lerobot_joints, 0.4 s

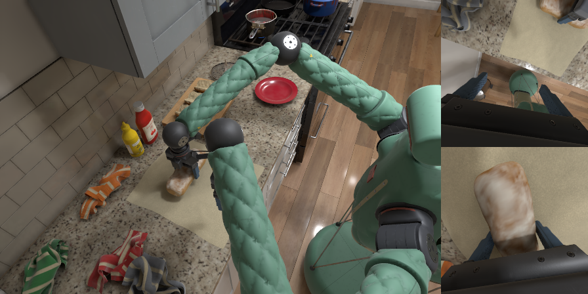R joints 122 6 -116 79 -54 76 -20, 813 158 483, 0 0 -100, -99 14 0, 80. L joints 139 58 -103 114 125 -106 58, 579 302 695, 0 0 -100, 0 -100 0, 110. Torso joints 450. Base. Camera 411 681 1366, 27 -58 -76, -94 -33 -8
{"right_j1.pos": 121.6, "right_j2.pos": 5.7, "right_j3.pos": -116.4, "right_j4.pos": 78.9, "right_j5.pos": -54.4, "right_j6.pos": 76.5, "right_j7.pos": -20.3, "right_grip.pos": 73, "left_j1.pos": 138.6, "left_j2.pos": 57.9, "left_j3.pos": -103.1, "left_j4.pos": 113.6, "left_j5.pos": 124.6, "left_j6.pos": -105.7, "left_j7.pos": 57.6, "left_grip.pos": 100, "t1.pos": 449.6, "forward.pos": 0.0, "left.pos": 0.0, "turn_left.pos": 0.0}

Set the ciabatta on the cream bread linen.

{"right_j1.pos": 120.9, "right_j2.pos": 5.3, "right_j3.pos": -117.2, "right_j4.pos": 79.2, "right_j5.pos": -54.8, "right_j6.pos": 75.1, "right_j7.pos": -19.8, "right_grip.pos": 71, "left_j1.pos": 138.6, "left_j2.pos": 57.9, "left_j3.pos": -103.1, "left_j4.pos": 113.7, "left_j5.pos": 124.6, "left_j6.pos": -105.6, "left_j7.pos": 57.6, "left_grip.pos": 100, "t1.pos": 450.5, "forward.pos": 0.0, "left.pos": 0.0, "turn_left.pos": 0.0}
